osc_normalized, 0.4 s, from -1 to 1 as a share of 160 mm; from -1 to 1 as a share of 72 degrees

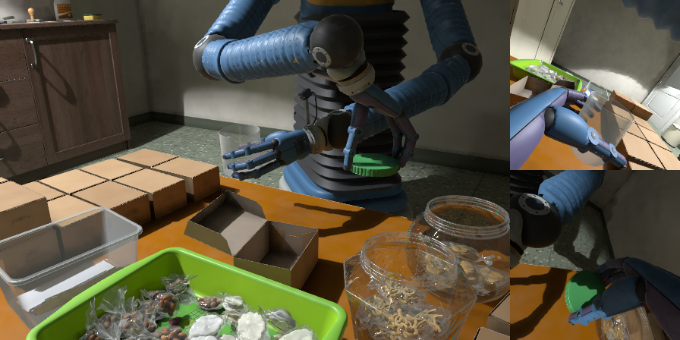R 860 -283 158, 2 -8 -100, -13 99 -9, 86, tips 20 4 147, 23 105 141, 5 104 142, -11 98 137. L 700 -507 140, -38 -89 -26, -91 41 -7, 85, tips 19 14 143, 24 -87 145, 2 -86 142, -19 -85 139. Camera 1600 -625 434, -93 16 -34, 18 98 -3

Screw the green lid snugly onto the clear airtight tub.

[-0.057, -0.275, 0.477, -0.005, 0.002, 0.054, -0.24, 0.000, 0.000, 0.000, 0.005, 0.049, -0.003, 0.000, 0.000, 0.000, 0.000, 0.054, 0.000, 0.332, 0.284, 0.082, -0.015, -0.030, -0.001, -0.20, 0.000, 0.000, 0.000, 0.000, 0.000, 0.000, 0.000, 0.000, 0.000, 0.000, 0.000, 0.000]
